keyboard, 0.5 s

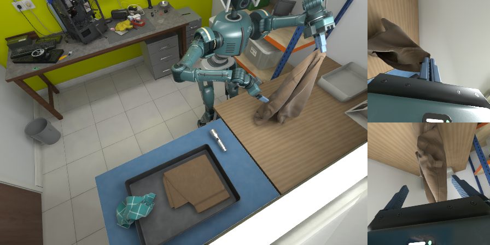R 384 698 636, 75 65 11, -14 -1 99, 110. L 603 500 696, 31 67 -67, 14 -73 -67, 2. Base. Camera 1021, -4 84 54, 100 4 0

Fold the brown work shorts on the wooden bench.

R> a41 f47 w7 i1 e5 l9 L> x2
